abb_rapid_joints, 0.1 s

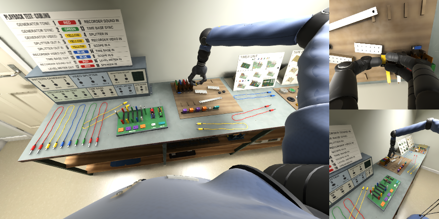R joints 103 43 -117 89 -72 9 55, 841 -368 106, 1 -1 -100, 17 99 -1, 6, tips 0 -17 159, 15 12 160, -15 12 161. Torso joints 703. Base. Head -7 52. Camera 132 -16 711, 61 -7 -79, -12 -99 0
MoveAbsJ [103.1,43.2,-116.9,89.1,-72.5,8.6,54.8], vmax, fine, tool0;
g_MoveTo 6.3;
Set_thumb [0.0,-16.6,159.3];
Set_index [15.2,12.3,160.5];
Set_middle [-15.2,12.2,160.5];
Set_torso [702.8];
Set_base [0.0,0.0,0.0];
Set_head [-7.0,51.8];

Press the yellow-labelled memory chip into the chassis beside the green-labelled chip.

MoveAbsJ [103.3,41.9,-115.7,95.2,-72.5,7.9,59.4], vmax, fine, tool0;
g_MoveTo 0.0;
Set_thumb [0.0,-2.6,150.3];
Set_index [15.2,1.3,154.4];
Set_middle [-15.2,0.2,153.5];
Set_torso [704.0];
Set_base [0.1,0.0,0.0];
